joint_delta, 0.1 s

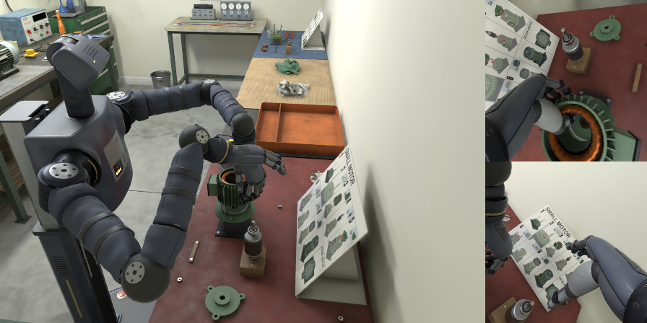R joints 75 44 -49 123 52 -85 43, 543 -130 309, 34 6 -94, 87 35 34, 96, tips 15 -12 123, 21 106 124, 4 106 125, -13 107 122, -28 104 102. L joints 91 28 -88 98 90 -71 21, 494 17 150, -27 16 -95, -58 76 29, 25, tips 16 -29 124, 29 -68 125, 3 -69 126, -13 -63 122, -28 -64 109. Torso joints 698. Base. Camera 513 -932 873, -1 84 -54, 100 1 -1

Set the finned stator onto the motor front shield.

R504498504501504494500500 L502491480489506505497486t507451469i491530487m502521492r501509497l500500500 T496 B500500500
